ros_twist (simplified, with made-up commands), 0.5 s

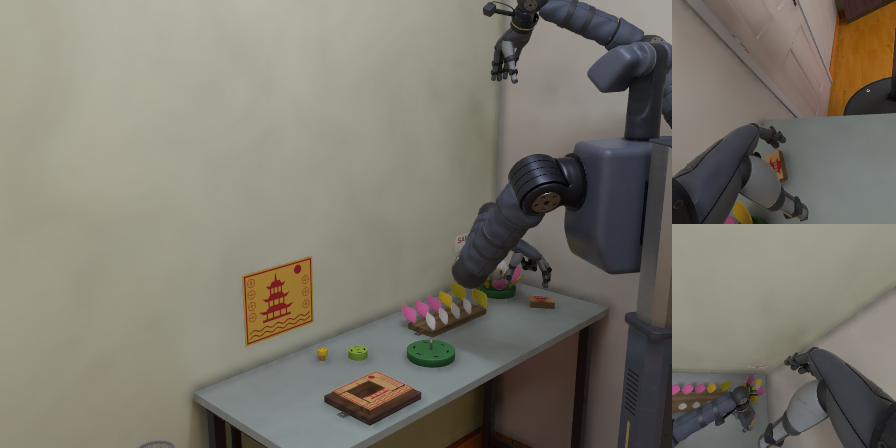R 451 141 1380, 0 0 -100, 100 0 0, 96, tips 15 -12 123, 21 106 124, 4 106 125, -13 107 122, -28 104 102. L 482 34 798, 0 0 -100, 31 95 0, 91, tips 15 6 125, 24 -100 125, 7 -100 125, -10 -40 66, -22 -39 59. Base. Camera -1357 952 1509, 95 -19 -26, -20 -98 -2

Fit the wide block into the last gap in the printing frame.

right_twist: {linear: {x: 0.000, y: -0.001, z: 0.000}, angular: {x: 0.00, y: 0.00, z: 0.00}}
right_gripper: {position: 0.096}
right_thumb: {thumb_x: 0.000, thumb_y: 0.000, thumb_z: 0.000}
right_index: {index_x: 0.000, index_y: 0.000, index_z: 0.000}
right_middle: {middle_x: 0.000, middle_y: 0.000, middle_z: 0.000}
right_ring: {ring_x: 0.000, ring_y: 0.000, ring_z: 0.000}
right_little: {little_x: 0.000, little_y: 0.000, little_z: 0.000}
left_twist: {linear: {x: 0.086, y: -0.143, z: -0.061}, angular: {x: 0.01, y: 0.00, z: -0.19}}
left_gripper: {position: 0.090}
left_thumb: {thumb_x: 0.000, thumb_y: 0.000, thumb_z: 0.000}
left_index: {index_x: 0.000, index_y: 0.000, index_z: 0.000}
left_middle: {middle_x: 0.000, middle_y: 0.000, middle_z: 0.000}
left_ring: {ring_x: 0.000, ring_y: 0.000, ring_z: 0.000}
left_little: {little_x: 0.000, little_y: 0.000, little_z: 0.000}
cmd_vel: {linear: {x: 0.000, y: 0.000}, angular: {z: 0.000}}
